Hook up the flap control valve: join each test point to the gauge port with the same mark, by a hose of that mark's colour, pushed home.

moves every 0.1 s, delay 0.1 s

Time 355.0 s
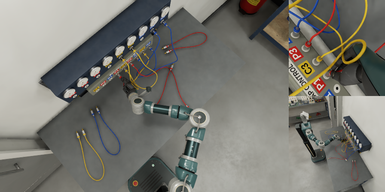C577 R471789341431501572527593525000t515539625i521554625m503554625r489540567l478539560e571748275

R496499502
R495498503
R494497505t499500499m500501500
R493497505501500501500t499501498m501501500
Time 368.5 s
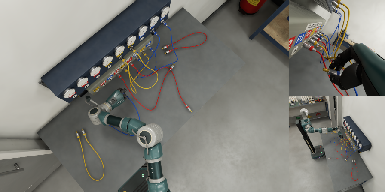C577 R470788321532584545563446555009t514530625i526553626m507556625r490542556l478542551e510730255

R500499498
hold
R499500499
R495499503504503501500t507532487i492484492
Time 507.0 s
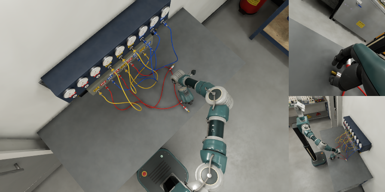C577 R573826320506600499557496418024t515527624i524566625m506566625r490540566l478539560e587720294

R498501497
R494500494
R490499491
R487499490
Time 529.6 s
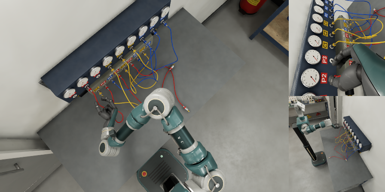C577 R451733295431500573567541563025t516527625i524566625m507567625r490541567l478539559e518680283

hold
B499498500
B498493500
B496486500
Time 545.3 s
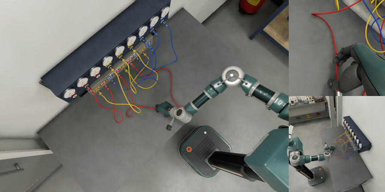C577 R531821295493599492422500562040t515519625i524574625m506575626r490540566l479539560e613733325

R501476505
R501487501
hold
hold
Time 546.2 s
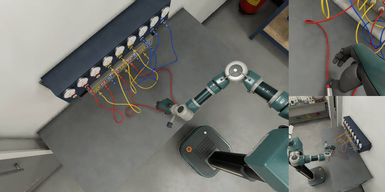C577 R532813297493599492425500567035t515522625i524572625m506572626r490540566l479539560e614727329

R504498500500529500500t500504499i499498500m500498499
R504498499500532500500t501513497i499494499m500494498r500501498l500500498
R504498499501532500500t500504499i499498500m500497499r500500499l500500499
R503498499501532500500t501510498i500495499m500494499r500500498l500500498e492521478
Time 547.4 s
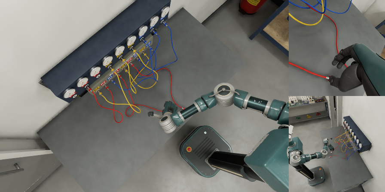C577 R536811298491599504541500591025t515527624i524567626m506567625r490540566l479539559e604743306

R503499501500515500500
R502498500500508500500
hold
R501499499
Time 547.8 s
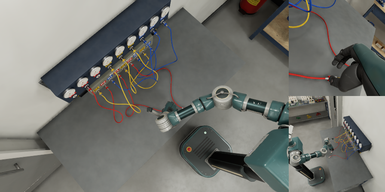C577 R537811299492599506557500582025t515527624i524567626m506567625r490540566l479539559e601742302

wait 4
R501499500
hold
hold
hold
R501500500
B500501500
R502499500
R503499500 B501502500
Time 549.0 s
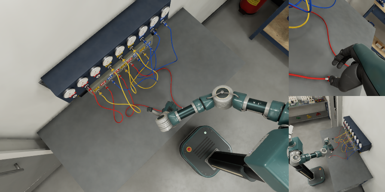C577 R536811299491599506556500583025t515527624i524567626m506567625r490540566l479539559e601742302

R503499500 B501502500
R503500501 B501503500
R504500501 B501504500
R505500501 B501504500
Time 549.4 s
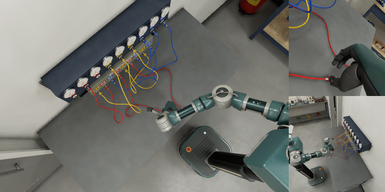C577 R536811299491599506556500583025t515527624i524567626m506567625r490540566l479539559e601742303

R505500501 B501505500
R505500502 B501505500
R506499502 B502506500
R506499502 B502506500
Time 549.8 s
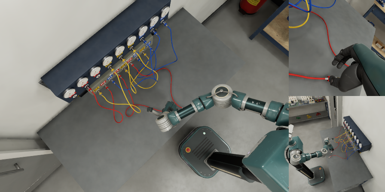C577 R537811299491599506557500582025t515527624i524567626m506567625r490540566l479539559e601742304

R506499503 B502507500
R507500503 B502507500
R508500503 B502508500
R509500503 B502508500
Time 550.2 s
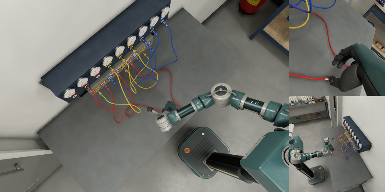C577 R537811299491599506557500582025t515527624i524567626m506567625r490540566l479539559e600743305

R509499504 B502509500
R509499504 B503509500
R509500504 B503510500
R510500504 B503510500
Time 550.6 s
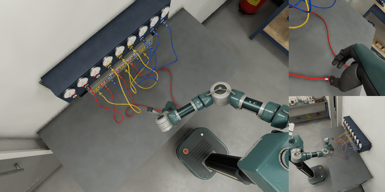C577 R537810299491599506556500583025t515527624i524567626m506567625r490540566l479539559e600743307

R511500504 B503511500
R511499504 B503511500
R511500505 B503512500
R511500505 B503512500
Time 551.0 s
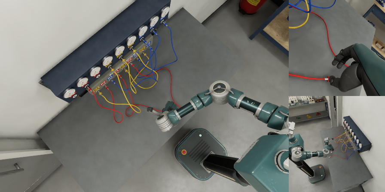C577 R537810299491599506556500583025t515527624i524567626m506567625r490540566l479539559e599744309

R512500505 B503513500
R512499505 B504513500
R513499506 B504514500
R513500506 B504514500
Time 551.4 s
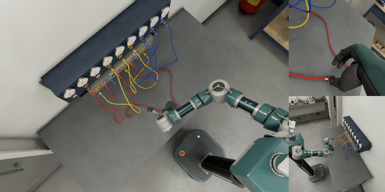C577 R537810299491599506556500583025t515527624i524567626m506567625r490540566l479539559e598744310

R513500506 B504514500
R513500505 B504514500
R514499506 B504515500
R514500507 B504516500
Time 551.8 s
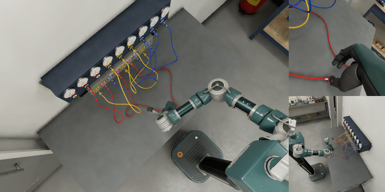C577 R537811299491599506556500583025t515527624i524567626m506567625r490540566l479539559e597744312

R514499506 B504516500
R514500506 B504516500
R515500507 B505516500
R516500507 B505516500
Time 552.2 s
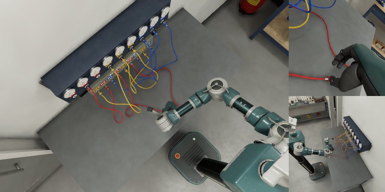C577 R537811299491599506556500583025t515527624i524567626m506567625r490540566l479539559e597744313

R515499507 B505517500
R515499507 B504517500
R516499506e516502508 B505517500
R516500507 B505517500
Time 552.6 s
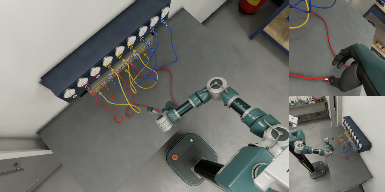C577 R537810299491599506557500582025t515527624i524567626m506567625r490540566l479539559e596744314

R517500507 B505518500
R516500508 B505518500
R516499507 B505518500
R516500507 B505518500
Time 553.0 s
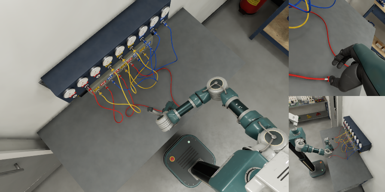C577 R537810299491599506557500582025t515527624i524567626m506567625r490540566l479539559e596744314

R516500508 B505519499
R517500508 B505519500
R517499508 B505518500
R517499507 B505518500
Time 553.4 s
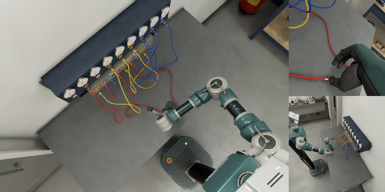C577 R537811299491599505557500582025t515527624i524567626m506567625r490540566l479539559e596743313

R517500508 B505518500
R517500508 B505519500
R516500507 B505519500
R517499507 B505519500
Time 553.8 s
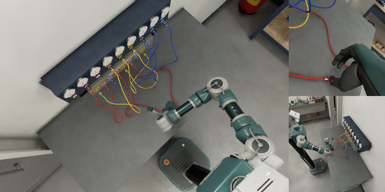C577 R537811299491599506557500582025t515527624i524567626m506567625r490540566l479539559e596741313

R517499507 B505519500
R517499508 B505519500
R517500508 B505518500
R517500508 B505518500
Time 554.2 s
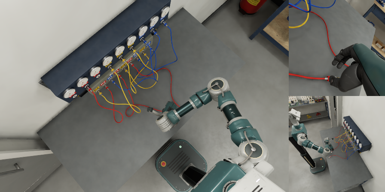C577 R537810299491599506557500582025t515527624i524567626m506567625r490540566l479539559e596739311

R517500507 B505518500
R517499507 B506519499
R516499507 B506518500
R516499507 B505518500
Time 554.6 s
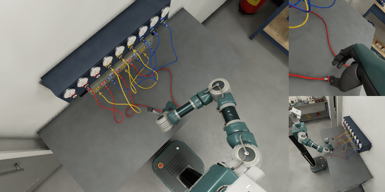C577 R537810299491599506557500582025t515527624i524567626m506567625r490540566l479539559e596737309

R516500508 B504518500
R517500507 B505518500
R516499507 B505518500
R515500507 B505517500
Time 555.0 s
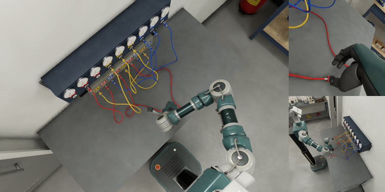C577 R537811299491599506557500582025t515527624i524567626m506567625r490540566l479539559e596735307

R515500507 B504517500
R516499506 B505516500
R515499506 B505517500
R515499507 B505516500
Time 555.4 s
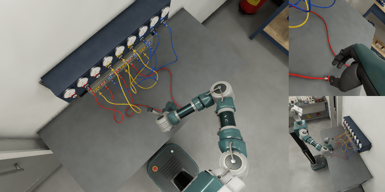C577 R537810299491599506557500582025t515527624i524567626m506567625r490540566l479539559e597733304

R514500507 B504516500
R514499506 B504515500
R515500506 B504516500
R514499505 B504515500
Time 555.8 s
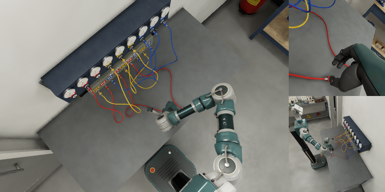C577 R537810299491599506557500582025t515527624i524567626m506567625r490540566l479539559e597730301

R513500505 B504515500
R512499505 B504514500
R512500506 B504514500
R512499506 B504513500
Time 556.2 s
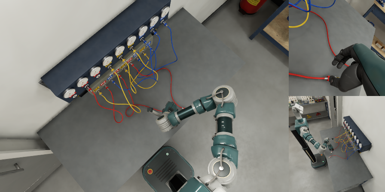C577 R537811299491599506557500582025t515527624i524567626m506567625r490540566l479539559e597728298

R512499505 B504513500
R512499504 B504513500
R511500504 B503513500
R510499504 B503512500
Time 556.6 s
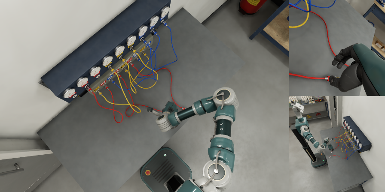C577 R537811299492599505557500582025t515527624i524567626m506567625r490540566l479539559e597726294

R510499504 B503511500
R510499504 B503511500
R510500504 B503510500
R509500503 B503510500
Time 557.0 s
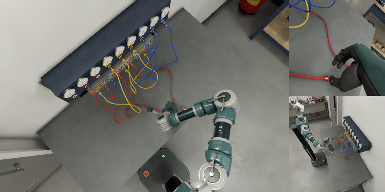C577 R537811299491599506557500582025t515527624i524567626m506567625r490540566l479539559e597724291

R508499503 B503509500
R508499503 B502509500
R507499503 B502508500
R507500502 B502508500
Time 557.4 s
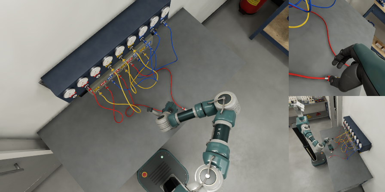C577 R537810299492599505557500582025t515527624i524567626m506567625r490540566l479539559e597723289

R506500502 B502508500
R506499502 B502507500
R506499502 B502506500
R506499501 B502505500
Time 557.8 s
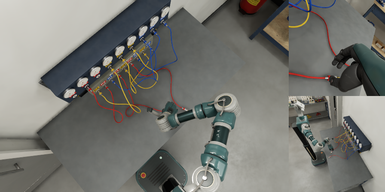C577 R536810299492599506557500582025t515527624i524567626m506567625r490540566l479539559e596721287

R505500501 B501505500
R504499501 B501505500
R503499500 B501504500
R503499500 B501504500
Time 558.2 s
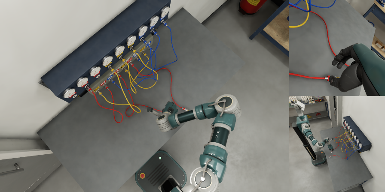C577 R537811299492599505557500583025t515527624i524567626m506567625r490540566l479539559e596720285

R502500500
R502500500 B501502500
R501499499 B501501500
R501499500
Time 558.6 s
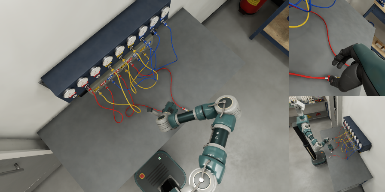C577 R537811299492599506557500582025t515527624i524567626m506567625r490540566l479539559e596720284

R500499499 B500501500
hold
hold
hold
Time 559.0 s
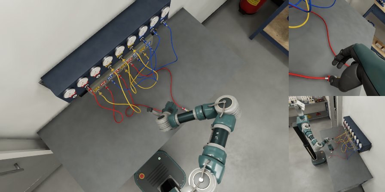C577 R536810299492599506557500582025t515527624i524567626m506567625r490540566l479539559e596720284

R500500499
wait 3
R493507498500497500500
R486515497500493500500
R482519497500492500500
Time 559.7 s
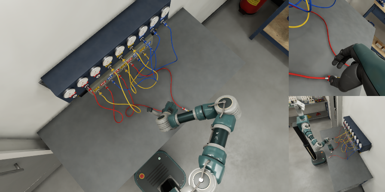C577 R535812299491599505555500584025t515527624i524567626m506567625r490540566l479539559e593722285

R485516498501493500500
R491509498
hold
hold
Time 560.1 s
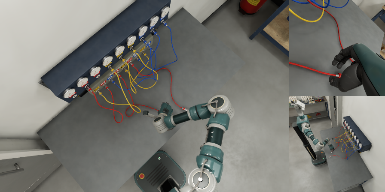C577 R530818298491599505548500588025t515527624i524567626m506567625r490540566l479539559e590725285

hold
R499509499
R499518500
R499522499
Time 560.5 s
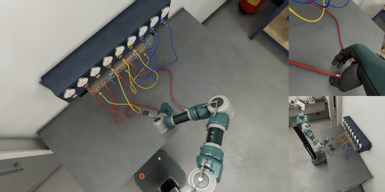C577 R530819298491599505548500588025t515527624i524567626m506567625r490540566l479539559e589725285

R499519500
R498516499
R499512499
R499506499
